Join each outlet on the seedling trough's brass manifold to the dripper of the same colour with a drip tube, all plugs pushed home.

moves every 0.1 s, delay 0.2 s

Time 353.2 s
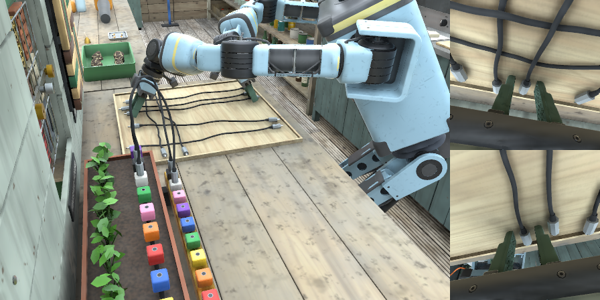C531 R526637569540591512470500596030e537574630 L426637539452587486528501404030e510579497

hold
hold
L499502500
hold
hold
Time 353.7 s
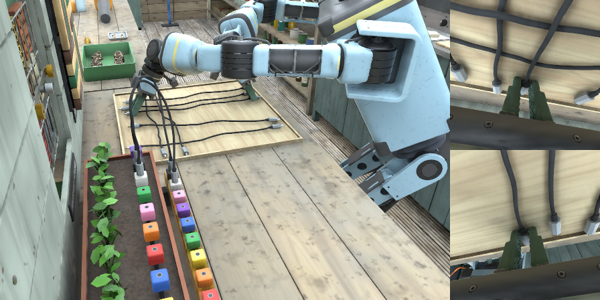C531 R526637569540591512471500596014e537574630 L426637539452586487528501404013e510579497

R498494500 L501493501
R495484500 L504483501
R490472500501501503500 L507470502503497501500
R486466501502502505500 L510464502507493502500
R479466505503503510500 L513462503513487504500
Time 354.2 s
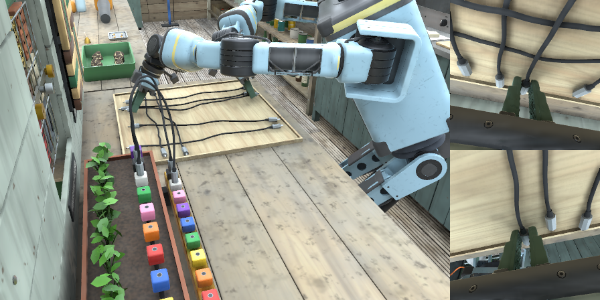C531 R524633569540591512471500596014e537572630 L427632540452587487528501404013e510577496

R473470509503505514500 L514464502520481506500
R468474511503506518500 L515465503525477506500e505484468
R466476512504507520500 L516466503528475505500e507486469
R465475514504508521500 L517465503529474504500
R465476514503507521500 L516466503530475503500
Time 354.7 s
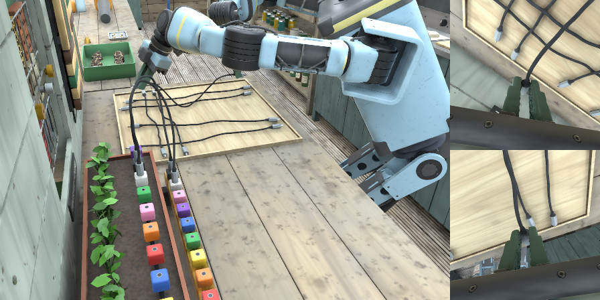C531 R508615573514598516483487598014e540556631 L436610541445584502558540429013e513566480

R464476513502507521500 L516466503531475502500
R465478513501507521500e508481505 L516470502531475501500
R467481513500507521500 L515476503532476499500
R469486512500507521500 L514483503533477498500
R469492511500507521500 L514491503533478497500
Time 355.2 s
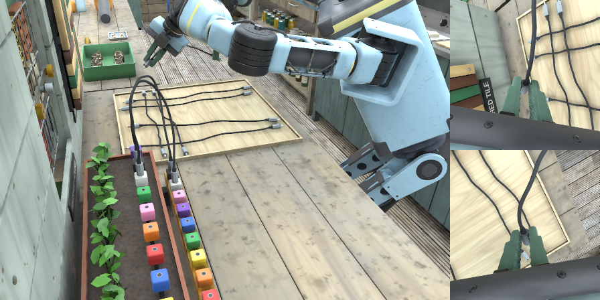C531 R490603581478596519503481598014e544546634 L445593543438575521576565494013e517564466

R470495511499507521500 L514494503533479496500
R470495510498506522500 L513496503533479494500
R471494511498506522500 L513496503534480493500
R472494511497506521500 L514496502534482492500e509516481
R473495510497505520500 L513496501534483491500e509515483
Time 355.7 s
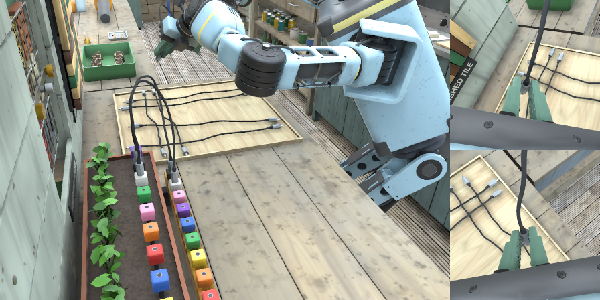C531 R475599586448583522521487597014e546545637 L451589544432564537572545554013e520571457

R478496508498504517500 L511496502528487492500e507513488
R484497505498502513500 L508497502520491494500e505510492
R492498503499501507500 L504499501510495497500
hold
hold
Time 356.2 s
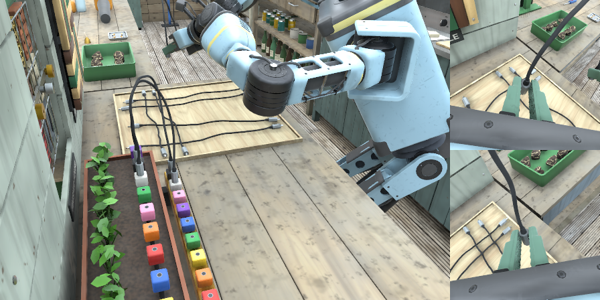C531 R463597591427564523530500595014e546546640 L457587545429551549557500582013e524579449

R500500500 L500500500500500500500
L500500500 B500501501
B497505510
B492513526
R501499498500500500500 B486520541
B483525550
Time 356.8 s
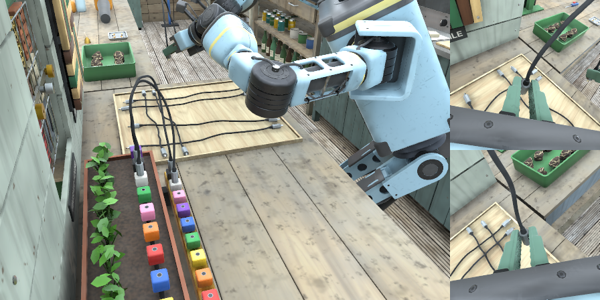C531 R462597587426564522528500596014e545545638 L458587541428551548555500583013e525579447

B483526552
B486522545
B490515531
B496506514
R499501503 B499503507
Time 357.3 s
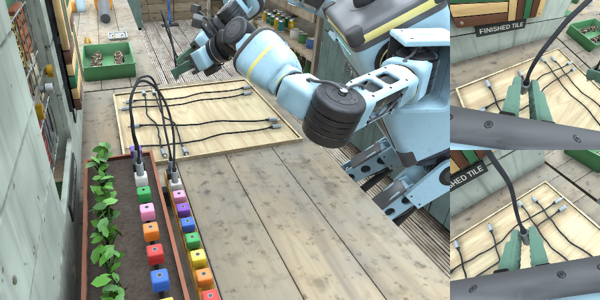C531 R466597543424564509511500599014e538546610 L469587496421550535540500592013e551579418

B500507513
B500514525
B499521536
B498527545
B497531552
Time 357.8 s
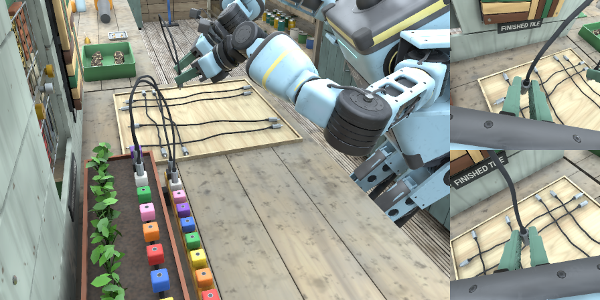C531 R466597524423564502503500600014e533546594 L473587478418551528532500595013e564579404

B496533557
B496534559
B497535560
B497534558
B497531554
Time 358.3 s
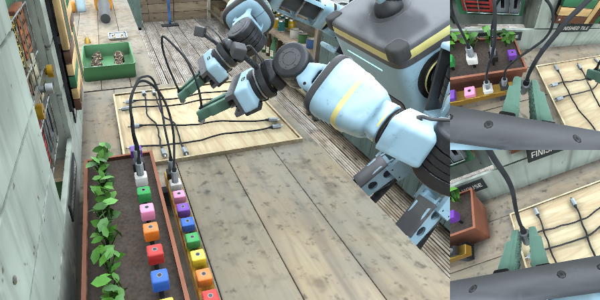C531 R476597471424564486482500598014e526546553 L493587427414551510512500599013e597579374

B497528549
B498524542
B499519533
B499513523
B499507513
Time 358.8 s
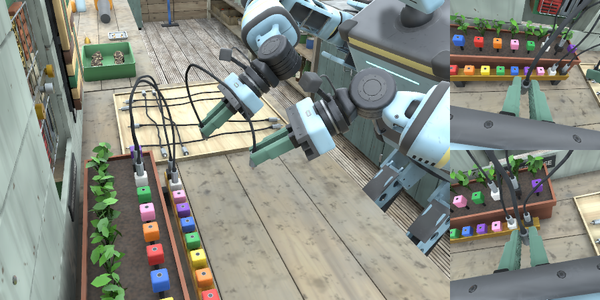C531 R492597430428564473465500594013e527546520 L516587390414551495494500600013e627579356

hold
hold
hold
hold
hold
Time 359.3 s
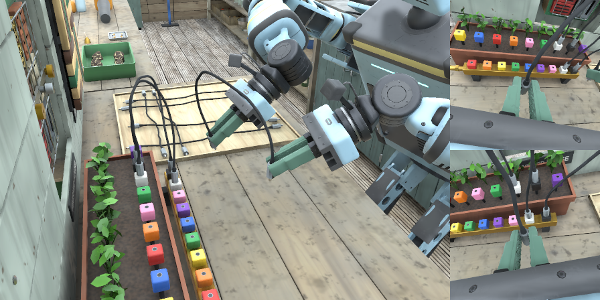C531 R494597426429564471463500593013e527546516 L519587386414551493492500600013e632579355

hold
hold
hold
R497502496499500502500 L488501499
R494504492498500504500 L474502499
R490507488498500505500 L458504498500500499500
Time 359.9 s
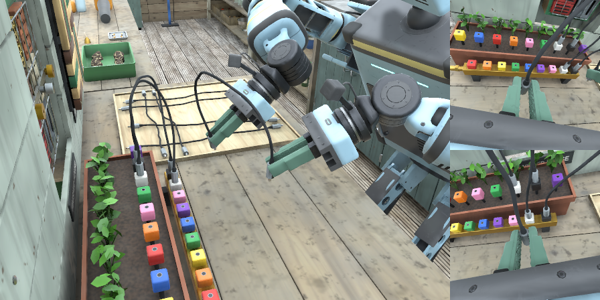C531 R494597425428564471463500593013e527546516 L519587386414551493492500600013e632579355

R487508485497500507500 L447504497
R485508483496500508500 L443503497500500499500e455497524
R486508483496500508500 L443503497e455494528
R486508484497500508500 L445503497500500500500
R487510485497499507500 L448505497
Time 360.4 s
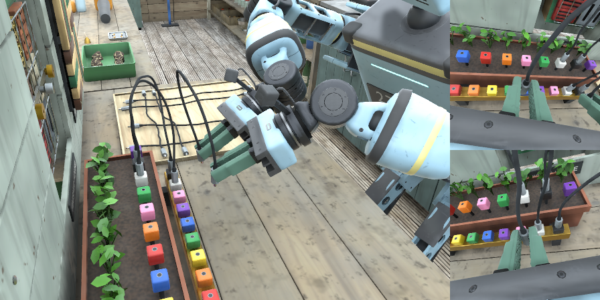C531 R487601417421552468463501593013e528552508 L490589384415553494492500600013e608578366

R486512486497499505500 L455508497500499500500
R485514489498500504500 L464511498
R487513492 L476511499500500500500
R491510495 L487509499
R496506498 L495505499
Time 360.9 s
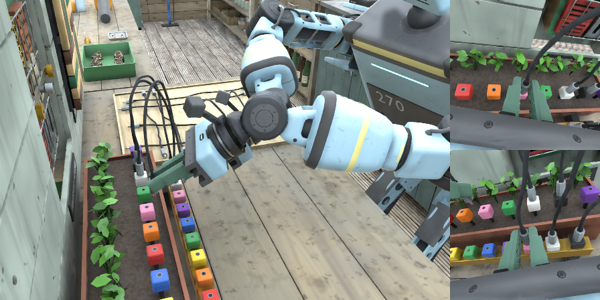C531 R479608410416543466463501593013e529560502 L468594383416554494492499600013e590578384

hold
hold
hold
hold
R499503500 L499505501
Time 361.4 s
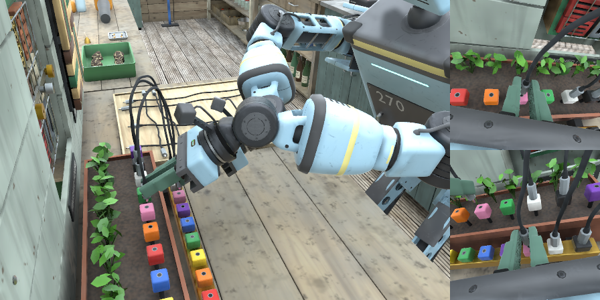C531 R478609410416543466463501593013e529562501 L467595383416553494492499600013e589579385

R498507499 L498509502
R498509498 L497510501500500499500
R498508499 L498509500
R499508500501500499500 L499509500500500499500
R499512500 L499511500501500498500
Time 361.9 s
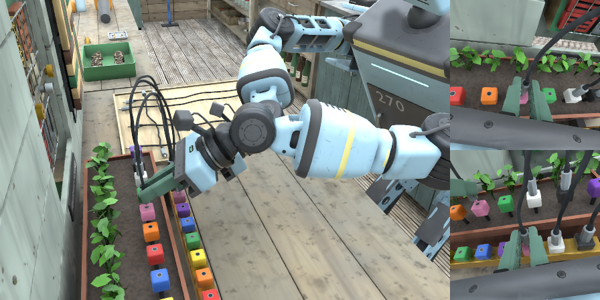C531 R477612409416543466463501593013e529564501 L466599384416554494492500600013e588580386

R499518499501500497500e501507496 L499518500501500497500
R498525499502500496500e502508496 L499525500501500496500
R498531499503499494500 L499532500501500494500
R498537499503499493500 L498539500501500492500
R498536499 L498536500501500491500
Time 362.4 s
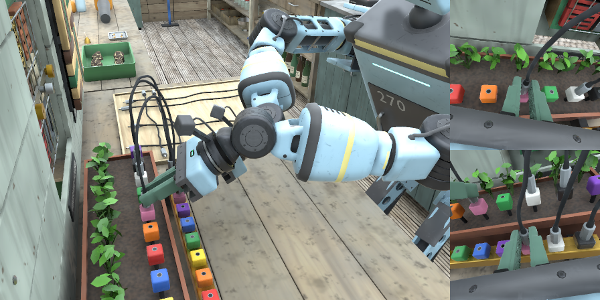C531 R477613409416543467463501593013e530565499 L466601384416553493492500600013e588582387

R498533499504500492500
hold
hold
R498518499502500495500 L499520500501500495500
R499505499501500498511 L499506500501500497511
